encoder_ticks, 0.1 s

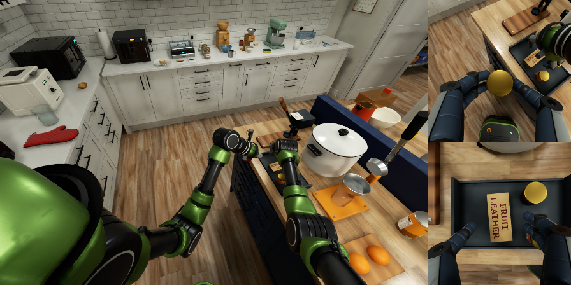R joints -18 44 48 3 -48 143, 796 -34 981, 27 -27 -93, -70 -72 0, 79, tips 0 -48 146, 12 48 147, -12 48 147. L joints -5 18 113 35 -91 99, 649 117 1118, 57 3 -82, 5 -100 0, 36, tips 0 28 145, 12 -24 146, -12 -26 147. Torso joints 709. Base. Head 25 45. Camera 109 35 1717, 64 30 -71, 42 -91 0
1844,2554,2598,2085,1501,3674,79,0,-48,146,12,48,147,-12,48,147,1986,2254,3332,2444,1016,3172,36,0,28,145,12,-24,146,-12,-26,147,709,0,0,2048,2333,2559

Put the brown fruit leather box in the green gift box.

1849,2568,2523,2095,1563,3660,71,0,-44,146,12,44,147,-12,44,147,1986,2254,3333,2444,1015,3172,21,0,21,143,12,-18,145,-12,-19,145,709,0,0,2048,2331,2559
